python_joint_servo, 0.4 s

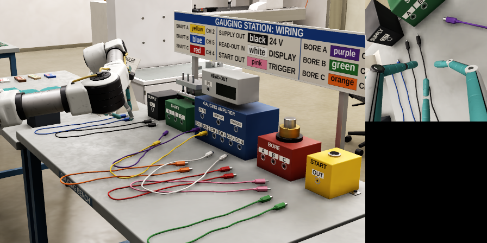R joints 112 27 -83 100 -101 70 36, 641 103 925, 44 36 -82, -63 -53 -57, 43, tips 0 -28 200, 24 14 199, -25 14 199. Torso joints 184. Base. Camera 97 -1699 1447, 38 88 -28, 92 -39 -1
arm.servo_j([1.947, 0.474, -1.453, 1.742, -1.757, 1.229, 0.623])
arm.gripper.move(0.043)
arm.move_thumb(0.000, -0.028, 0.200)
arm.move_index(0.024, 0.014, 0.199)
arm.move_middle(-0.025, 0.014, 0.199)
torso.move(0.184)
base.move(0.000, 0.000, 0.000)

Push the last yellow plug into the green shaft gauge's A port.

arm.servo_j([1.927, 0.755, -1.442, 1.836, -1.668, 1.203, 0.424])
arm.gripper.move(0.044)
arm.move_thumb(0.000, -0.028, 0.199)
arm.move_middle(-0.024, 0.014, 0.199)
